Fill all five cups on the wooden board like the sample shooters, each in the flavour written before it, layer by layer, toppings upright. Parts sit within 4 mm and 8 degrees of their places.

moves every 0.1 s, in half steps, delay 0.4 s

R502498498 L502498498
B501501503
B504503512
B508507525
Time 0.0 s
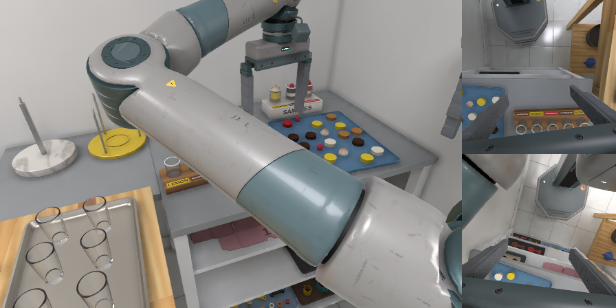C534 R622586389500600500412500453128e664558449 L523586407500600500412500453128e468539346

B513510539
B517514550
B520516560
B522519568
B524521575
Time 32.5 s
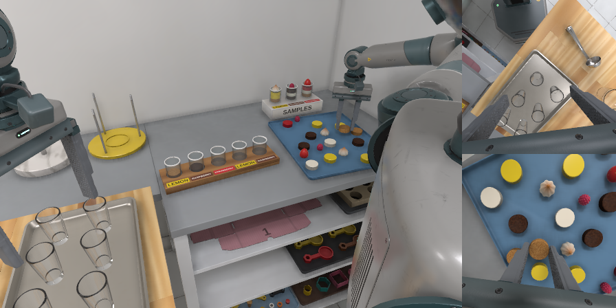C534 R605650507500600500404500529041e654560440 L434586327500600500463500407128e431540245

R364490450
R364496450
R365498447
R365498447
R364498448
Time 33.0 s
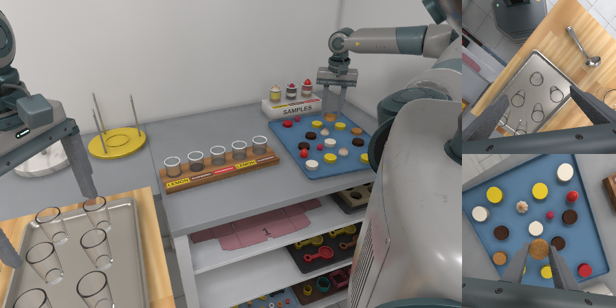C534 R585636500500600500404500529041e649559444 L434586327500600500463500407128e431540245

R364498448
R364498448
R365496447
R365496447
R365496447
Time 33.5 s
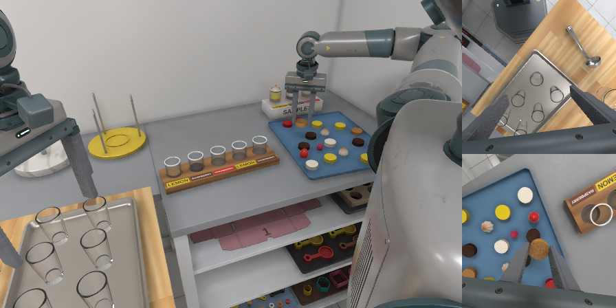C534 R556635489500600500404500529041e634562456 L434586327500600500463500407128e431540245

R366498449
R364498450
R364498450e361528527
R366498449
R368498449
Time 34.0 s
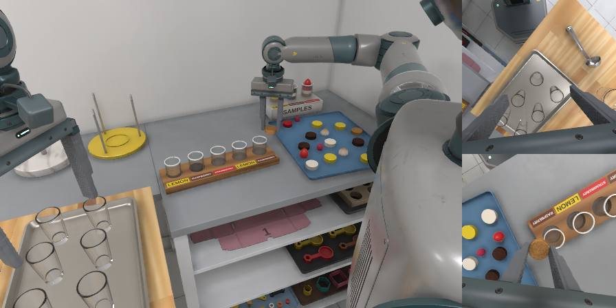C534 R528635479500600500404500529041e612569466 L434586327500600500463500407128e431539245

R383502455
R402508460
R433514473
R463518484
R485514492
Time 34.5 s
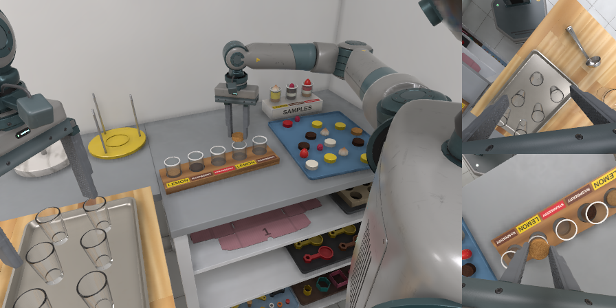C534 R500635469500600500404500529041e584575471 L434586327500600500463500407128e431539245

hold
hold
hold
R500504498
R498510498
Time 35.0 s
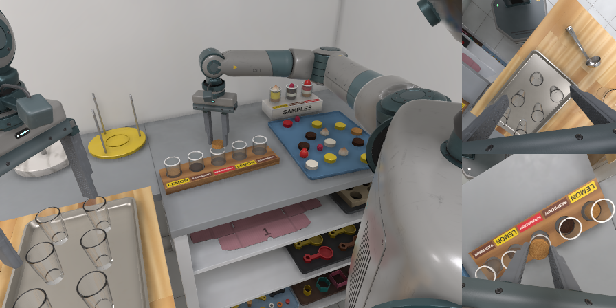C534 R486639464500600500404500529041e570578471 L434586327500600500463500407128e431539245

R500518500
R500520498
R502518498
R502512498
R502506498
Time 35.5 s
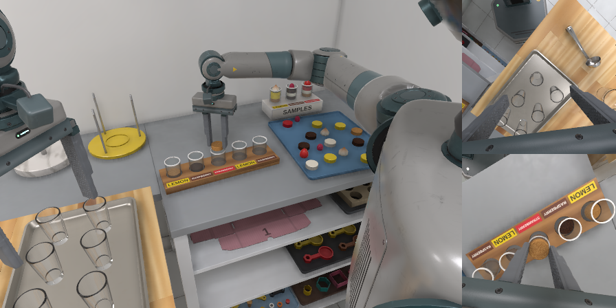C534 R485640464500600500404500529041e570579471 L434586327500600500463500407128e431539245

R502500498500500500513
hold
hold
hold
hold
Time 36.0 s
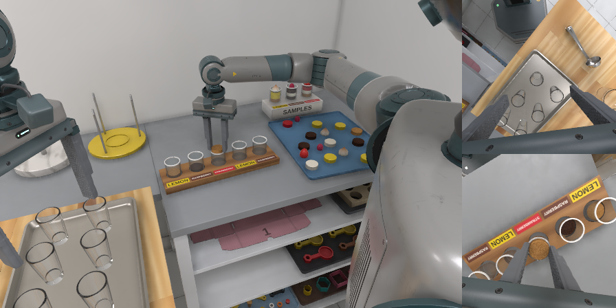C534 R485644464500600500404500529041e570580471 L434586327500600500463500407128e431539245

hold
hold
R504484497
R512470502
R545462513
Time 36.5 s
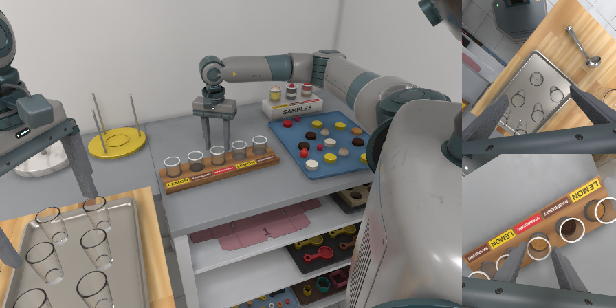C534 R485644464500600500404500529054e570580471 L434586327500600500463500407128e431539245

R584466527
R618478539500504500500
R633486545500508500500
R637492546500514500500
R637494546500520500500
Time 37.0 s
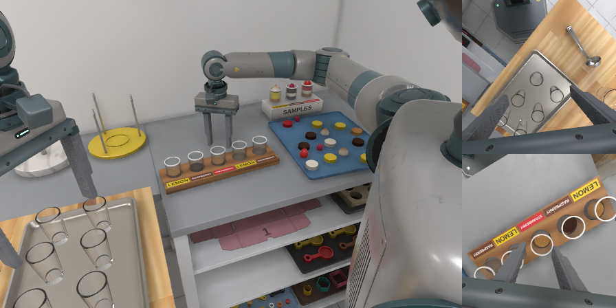C534 R488640465500600500404500529054e572579471 L434586327500600500463500407128e431539245

R637496546500524500500
R639498546500526500500
R640498548500528500500
R639498546500530498500e611470459
R637496546500532498500e606468452
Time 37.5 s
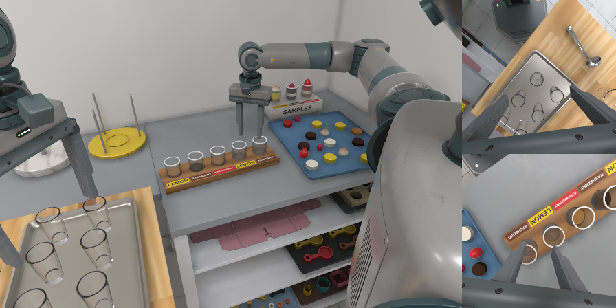C534 R516637475499600500407499537054e598573470 L434586327500600500463500407128e431539245

R637498546500534498500e595474452
R637498546500534500500
R639498546500536500500
R640496548502536500500
R639496546502534498500
